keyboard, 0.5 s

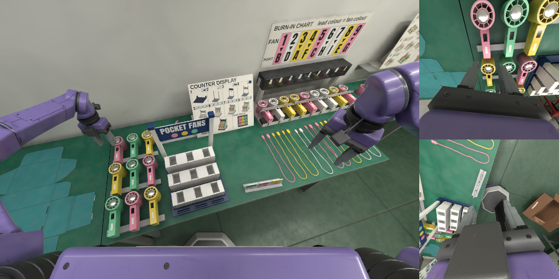R 330 388 235, 0 100 0, 71 0 -71, 64. L -462 590 408, 4 99 -16, 100 -4 2, 46. Base. Head 0 54. Camera 761, 0 81 58, 100 0 0

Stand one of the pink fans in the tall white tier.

L> a10 f56 w18 k1 q9 j1
